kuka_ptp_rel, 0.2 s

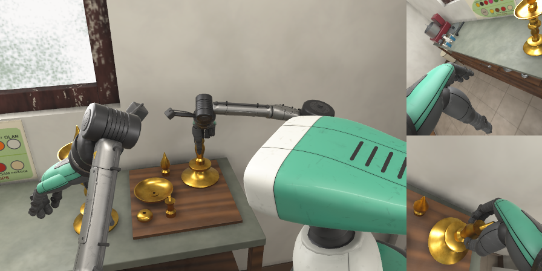R joints 137 77 -110 106 62 -100 90, 528 -464 920, 0 1 -100, 37 -93 -1, 29, tips 15 25 124, 24 68 125, 6 70 125, -10 41 56, -22 41 51. L joints 121 36 -53 99 73 -115 53, 520 134 1137, 0 0 -100, -100 0 0, 96, tips 15 12 123, 21 -106 124, 4 -106 125, -13 -107 122, -28 -104 102. Torso joints 127. Base. Camera 144 514 1568, 31 -81 -50, -94 -35 -1

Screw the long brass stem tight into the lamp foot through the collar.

R: PTP_REL {A1 0.90, A2 0.16, A3 -0.95, A4 0.45, A5 -0.20, A6 -0.28, A7 0.41}
R: GRIP(30.8)
R: SET_thumb({thumb_x -0.5, thumb_y -5.8, thumb_z 0.4})
R: SET_index({index_x 0.1, index_y 3.3, index_z 0.1})
R: SET_middle({middle_x 0.2, middle_y 4.1, middle_z 0.4})
R: SET_little({little_x -0.3, little_y -1.2, little_z 1.2})
L: PTP_REL {A1 0.08, A2 -0.07, A3 0.19, A4 0.35, A5 0.08, A6 -0.31, A7 0.32}
